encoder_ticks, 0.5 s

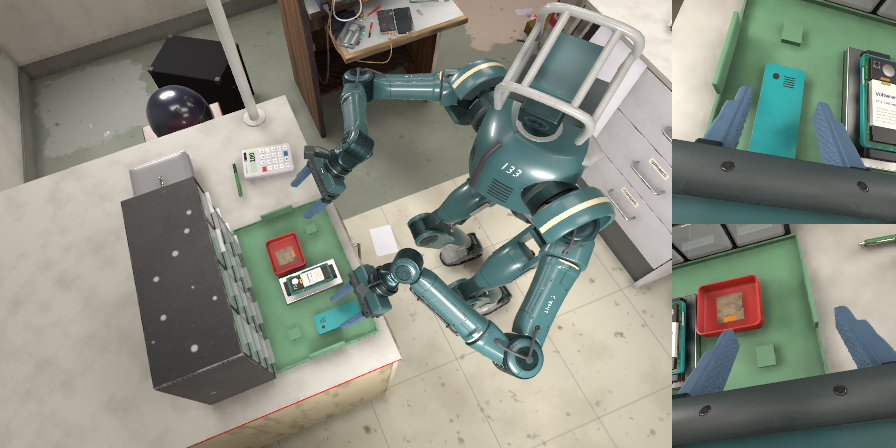R joints 87 31 -68 103 -133 91 63, 586 -110 103, 75 0 -66, 1 -100 0, 90. L joints 72 41 -59 107 -140 84 55, 597 183 50, 76 0 -65, 0 -100 0, 58. Torso joints 250. Base. Camera 640 474 1067, -10 -45 -89, -93 35 -7
3035,2398,1277,3221,531,3083,2760,90,2870,2514,1372,3269,456,3004,2676,58,250,0,0,2048

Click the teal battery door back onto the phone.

3035,2398,1277,3221,531,3083,2760,90,2837,2511,1357,3251,422,2964,2682,58,250,0,0,2048
